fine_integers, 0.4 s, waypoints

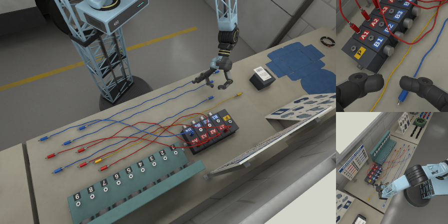R 772 41 147, 29 -62 -73, -95 -7 -32, 23, tips 0 -24 158, 30 124 157, 0 22 160, -30 122 159. Base. Camera 796 -588 907, -19 40 -89, 84 54 6
77188,4088,14708,18725,-19657,10218,2271,0,-2430,15781,3034,12450,15694,0,2170,15977,-3034,12243,15906,0,0,0

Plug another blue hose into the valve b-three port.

74282,9446,13906,17782,-24032,5200,2300,0,-2421,15786,3034,12496,15647,0,2151,15969,-3034,12633,15529,4,1,-2
